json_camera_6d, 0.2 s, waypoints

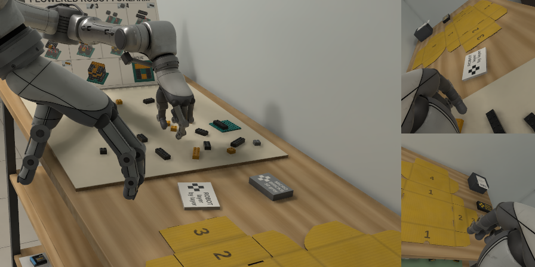R -142 49 671, -8 92 39, 100 8 2, 104, tips 9 -10 133, 25 112 135, 7 113 135, -11 113 131. L -71 -4 1370, -7 92 37, -56 -35 75, 34, tips 14 -16 124, 16 -85 126, 7 -47 80, -11 -43 71. Base. Camera 598, 8 -92 -39
{"right": {"position": [-0.142, 0.049, 0.671], "rotation": [0.016, -0.389, 0.921, 0.997, 0.082, 0.017], "gripper": 0.104, "thumb": [0.009, -0.010, 0.133], "index": [0.025, 0.112, 0.135], "middle": [0.007, 0.113, 0.135], "ring": [-0.011, 0.113, 0.131]}, "left": {"position": [-0.071, -0.004, 1.370], "rotation": [-0.823, 0.158, -0.546, -0.564, -0.347, 0.750], "gripper": 0.034, "thumb": [0.014, -0.016, 0.124], "index": [0.016, -0.085, 0.126], "middle": [0.007, -0.047, 0.080], "ring": [-0.011, -0.043, 0.071]}, "base": [0.000, 0.000, 0.000]}

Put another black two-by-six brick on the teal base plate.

{"right": {"position": [-0.142, 0.049, 0.672], "rotation": [0.016, -0.389, 0.921, 0.997, 0.081, 0.017], "gripper": 0.104, "thumb": [0.009, -0.010, 0.133], "index": [0.025, 0.112, 0.135], "middle": [0.007, 0.113, 0.135], "ring": [-0.011, 0.113, 0.131]}, "left": {"position": [-0.083, 0.015, 1.360], "rotation": [-0.827, 0.155, -0.541, -0.558, -0.349, 0.753], "gripper": 0.034, "thumb": [0.014, -0.016, 0.124], "index": [0.016, -0.085, 0.126], "middle": [0.007, -0.047, 0.080], "ring": [-0.011, -0.043, 0.071]}, "base": [0.000, 0.000, 0.000]}
